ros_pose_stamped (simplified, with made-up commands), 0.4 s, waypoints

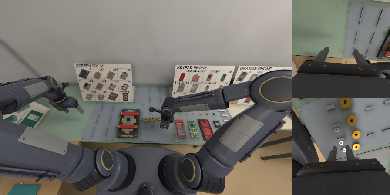R 309 -100 51, 0 0 -100, 98 -21 0, 28. L 336 455 142, -1 0 -100, 0 -100 0, 82. Base. Camera 47 4 665, 62 2 -79, 3 -100 0
right_pose: {position: {x: 0.3086, y: -0.0999, z: 0.0512}, orientation: {x: 0.777, y: 0.629, z: -0.001, w: 0.002}}
right_gripper: {position: 0.0281}
left_pose: {position: {x: 0.3360, y: 0.4552, z: 0.1415}, orientation: {x: 1.000, y: 0.000, z: -0.003, w: 0.000}}
left_gripper: {position: 0.0823}
base: {forward: 0.0000, left: 0.0000, turn_left: 0.000}

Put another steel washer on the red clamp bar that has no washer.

right_pose: {position: {x: 0.3086, y: -0.0984, z: 0.0267}, orientation: {x: 0.698, y: 0.716, z: 0.002, w: -0.001}}
left_pose: {position: {x: 0.3362, y: 0.4561, z: 0.1406}, orientation: {x: 1.000, y: 0.002, z: -0.005, w: 0.003}}
base: {forward: 0.0002, left: -0.0001, turn_left: -0.001}
